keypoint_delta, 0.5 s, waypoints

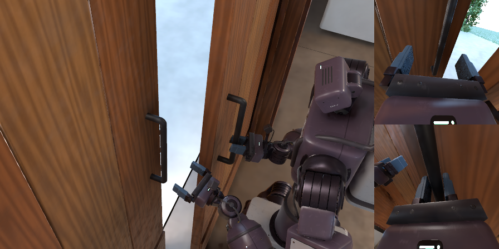R 208 1196 877, -98 -19 7, 7 0 100, 28. L 33 1164 714, -82 -17 54, 55 -1 83, 94. Camera 2219, 3 78 63, 100 -3 0

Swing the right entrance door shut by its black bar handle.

R503500499498501451504500546 L502498499499502500500501500
